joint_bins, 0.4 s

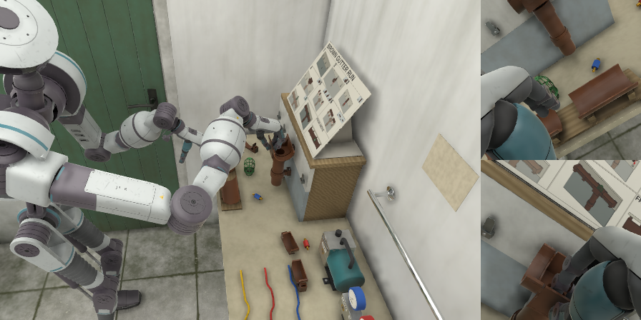R joints 82 12 -73 87 23 -83 69, 809 145 267, 18 0 -98, 98 0 18, 2, tips 22 47 153, 34 70 155, 9 70 155. L joints 13 23 -6 136 14 -94 20, 509 229 152, 0 0 -100, -100 0 0, 119, tips 21 14 152, 30 -130 154, 6 -130 154. Torso joints 537. Base. Camera 524 -922 1161, 11 74 -66, 99 -13 2

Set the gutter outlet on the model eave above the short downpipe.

128 128 128 128 128 128 128 39 128 120 128 128 134 128 128 135 128 128 128 128 128 128 128 128 255 128 128 128 128 128 128 128 128 128 128 128 128 128
